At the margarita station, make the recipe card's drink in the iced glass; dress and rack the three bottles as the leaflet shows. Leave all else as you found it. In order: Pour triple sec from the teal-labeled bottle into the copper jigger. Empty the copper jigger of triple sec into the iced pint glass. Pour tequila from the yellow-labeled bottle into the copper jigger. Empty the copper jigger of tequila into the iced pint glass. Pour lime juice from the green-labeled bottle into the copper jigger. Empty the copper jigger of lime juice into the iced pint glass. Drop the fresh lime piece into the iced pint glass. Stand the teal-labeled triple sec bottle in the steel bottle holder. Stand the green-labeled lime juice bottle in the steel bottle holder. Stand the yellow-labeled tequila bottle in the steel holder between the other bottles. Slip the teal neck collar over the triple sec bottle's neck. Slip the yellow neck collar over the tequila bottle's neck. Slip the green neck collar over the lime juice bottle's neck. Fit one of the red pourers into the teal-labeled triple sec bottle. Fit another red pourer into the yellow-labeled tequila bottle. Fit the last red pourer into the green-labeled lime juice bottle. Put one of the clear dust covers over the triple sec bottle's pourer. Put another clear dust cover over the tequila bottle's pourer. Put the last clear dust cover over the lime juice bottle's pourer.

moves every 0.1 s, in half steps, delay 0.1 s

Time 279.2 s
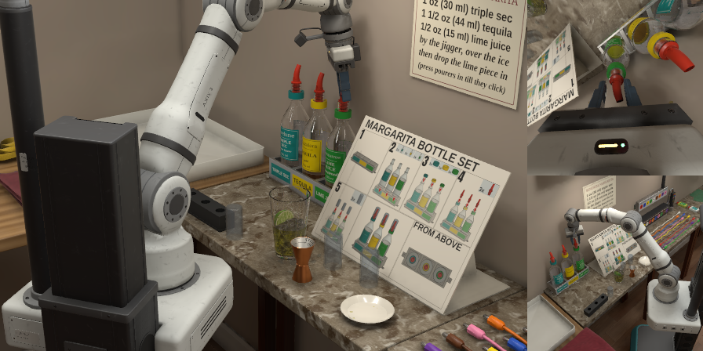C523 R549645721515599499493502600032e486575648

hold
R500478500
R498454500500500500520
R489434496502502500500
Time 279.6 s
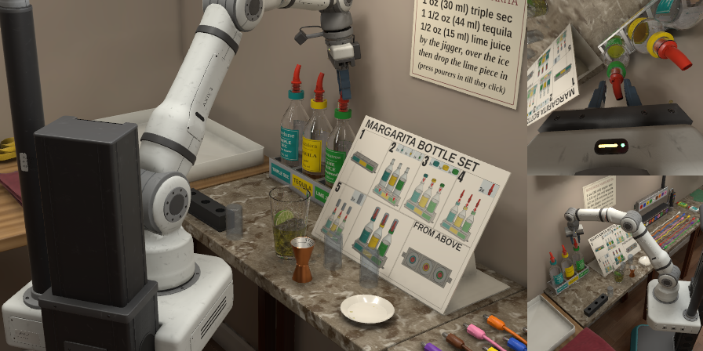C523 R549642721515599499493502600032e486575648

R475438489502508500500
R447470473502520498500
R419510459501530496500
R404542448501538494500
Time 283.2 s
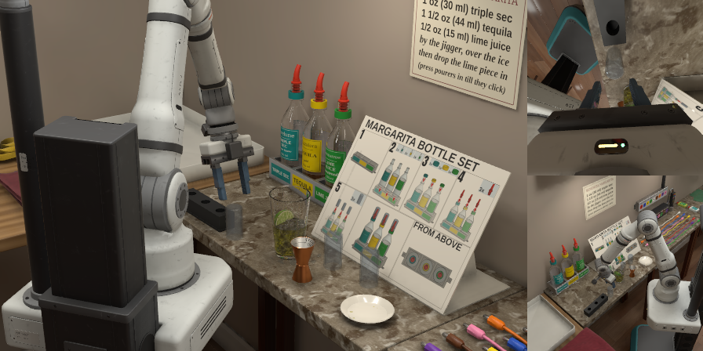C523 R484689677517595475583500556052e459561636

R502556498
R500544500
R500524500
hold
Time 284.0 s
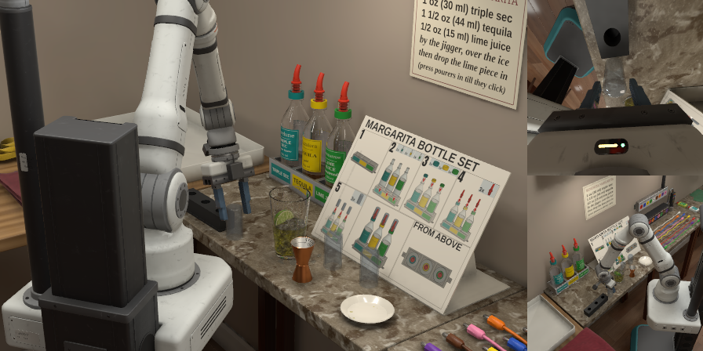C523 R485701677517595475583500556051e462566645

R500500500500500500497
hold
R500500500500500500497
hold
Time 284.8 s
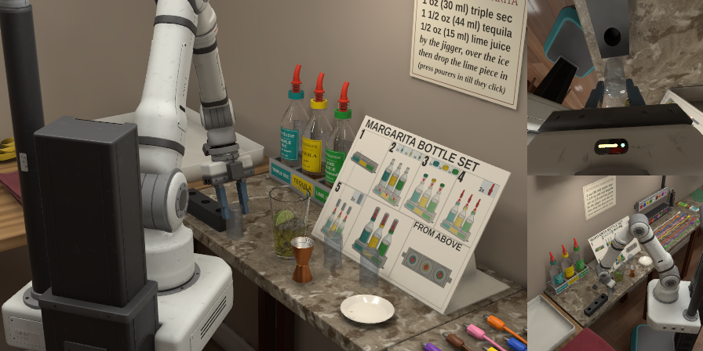C523 R485701677517595474583500556039e462566645

hold
hold
hold
hold
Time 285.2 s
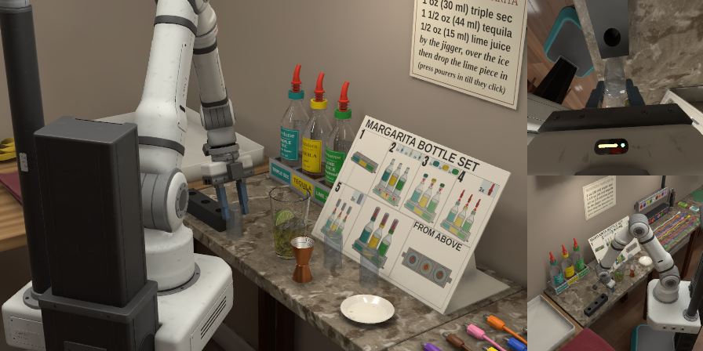C523 R485701677517595474583500556038e462566645

hold
R500480502
R504460507500496500500
R520436524496484501500
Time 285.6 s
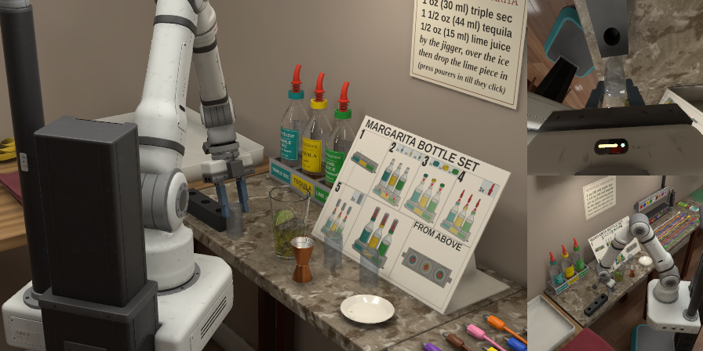C523 R485698677517595474583500556038e462566645

R537424545494472501500
R549414563493462504500
R551408572493458504500
R548406577495456505500
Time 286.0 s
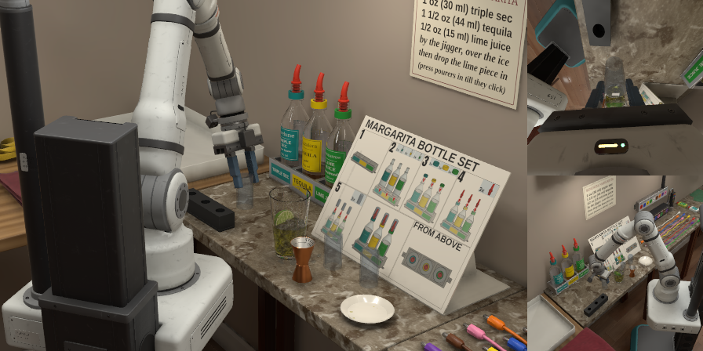C523 R492683687521594475569504572038e461563639

R545408582497454507500
R542408585499454506500
R538408588499454506500
R536408588499454506500
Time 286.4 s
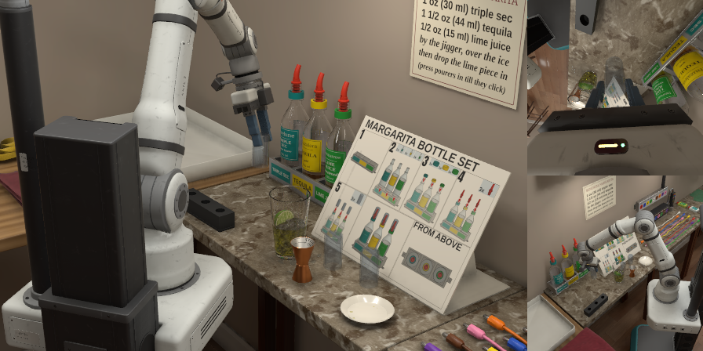C523 R501663704524595480543508590038e462563638

R538408588502454508500
R538406586502454508500
R536406584503452505500
R534406587503450505500
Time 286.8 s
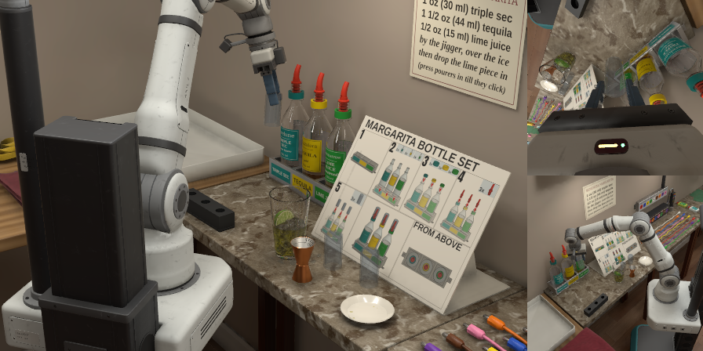C523 R509644721524596488512509599038e465565643

R536408586505450503500
R536412588507448503500
R535420591508444500500
R533436593510442498500
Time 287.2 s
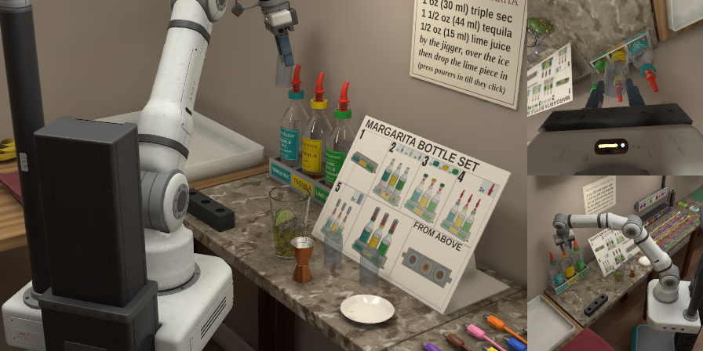C523 R516625739523597500476506597038e469571651

R533456591509442496500
R530476588511444495500
R524492579511450493500
R517512556509466496500
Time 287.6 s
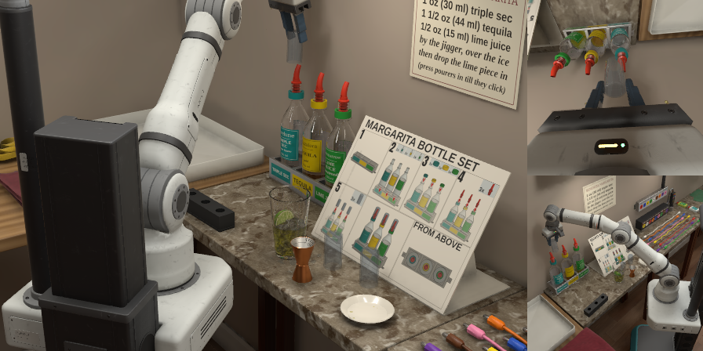C523 R522617757522596515440501580038e475583664

R509528531505480497500
R503542512
R498548502
R498548498
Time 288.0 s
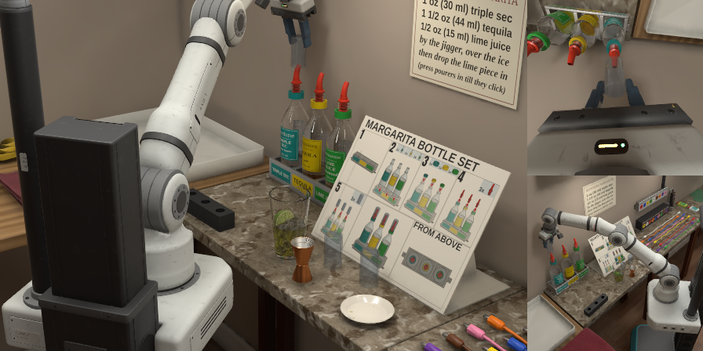C523 R524622763522595521430500572038e477587667

R497540497
R497522497
hold
hold
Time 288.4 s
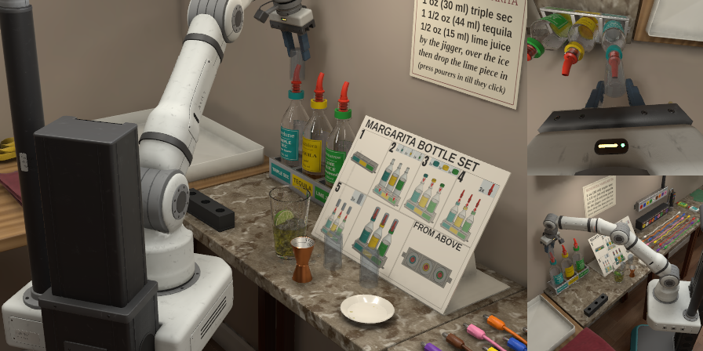C523 R523630763522595521430500572038e476585665

hold
hold
hold
hold
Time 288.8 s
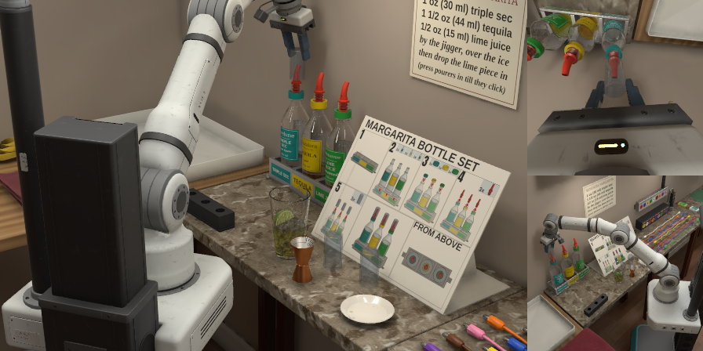C523 R523630763522595521430500572038e476585665

hold
R500500500
R500506498
R497514497
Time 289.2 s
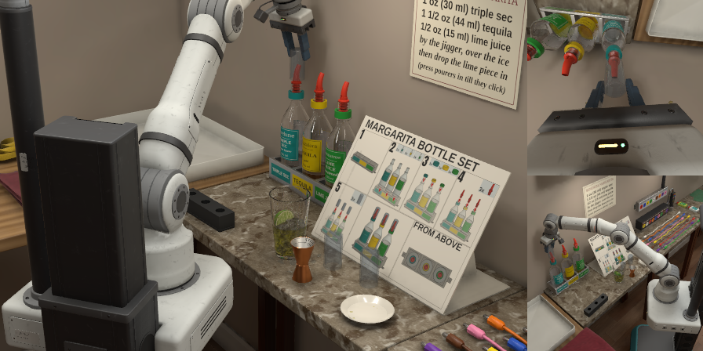C523 R523630763522595521430500572038e476585665

R497524495
R497532497
R500532498
R500526500
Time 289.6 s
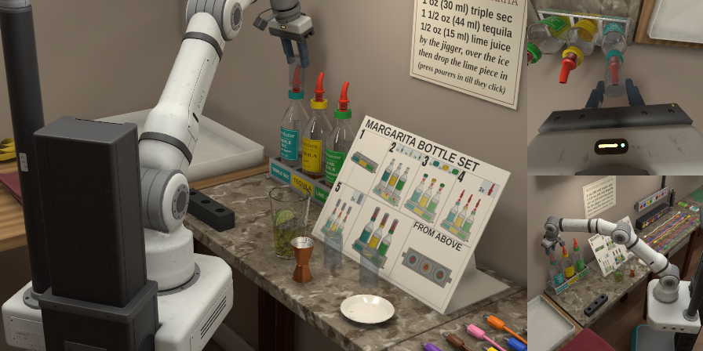C523 R523636762522595521430500572038e476583664

R500516500
hold
hold
R500502500
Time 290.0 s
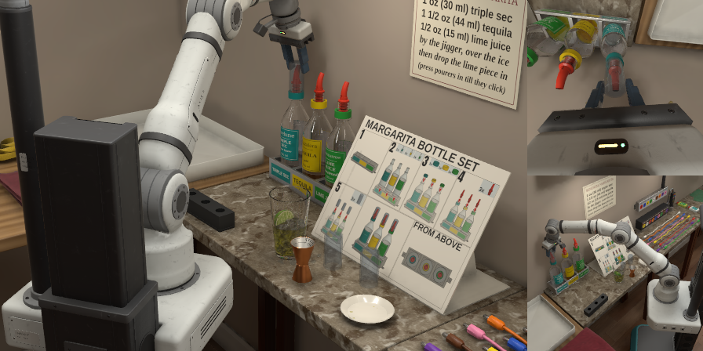C523 R523638762522595521430500572038e476583664

hold
hold
R500502500500500500514
hold
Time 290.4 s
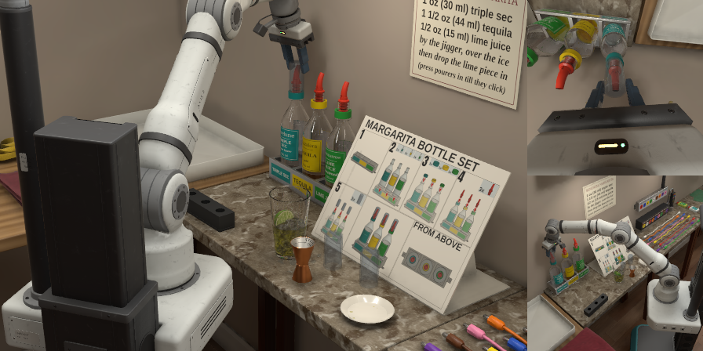C523 R523638762522595521430500572038e476583664

hold
hold
hold
hold
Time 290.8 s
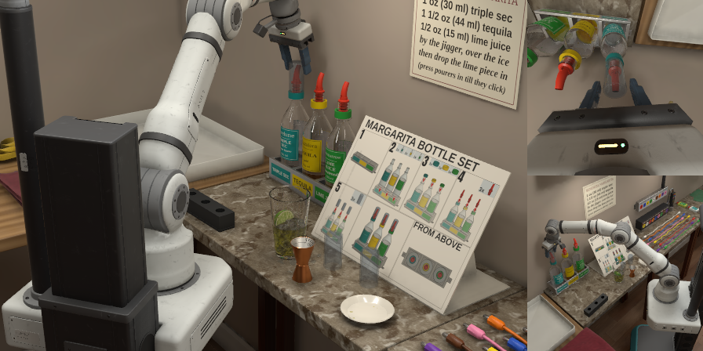C523 R523639762522595521430500572052e476583664

hold
hold
hold
hold
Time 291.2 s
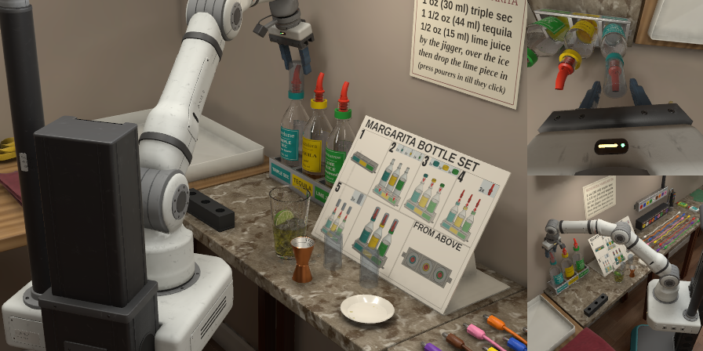C523 R523639762522595521430500572052e476583664

R500480500
R502460498
R511446485500494500500
R525448468500488498500
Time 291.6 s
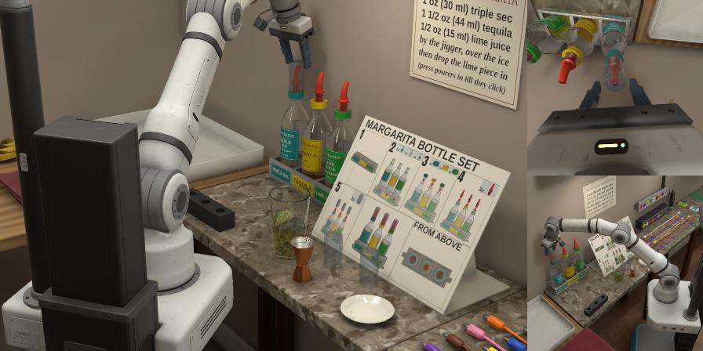C523 R523634762522595521430500571052e476583664

R549462438497478495500
R568480413494470493500
R577496394492464494500
R571506388492462494500
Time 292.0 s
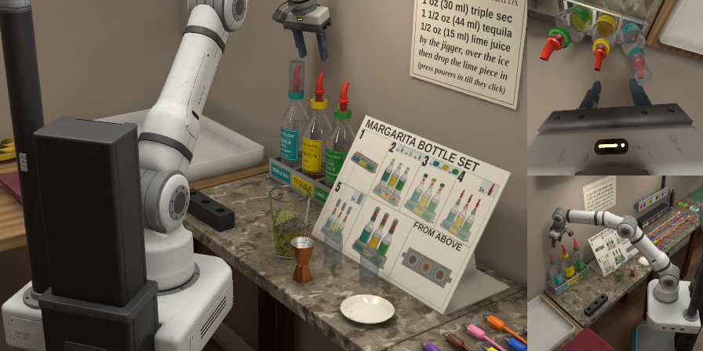C523 R534627748522595522419505558052e478577655

R557514382492462494500
R544522377493464495500
R533532376491466498500
R521542376492468500500
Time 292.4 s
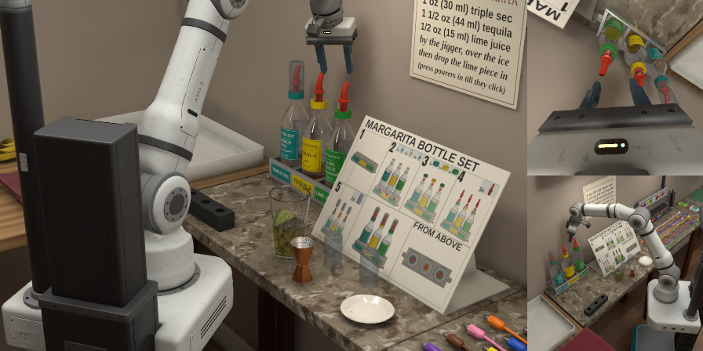C523 R545631724519596523407510535052e479567639

R508554381492470502500
R498562382493472506500
R492568385493472506500
R491572387493472506500
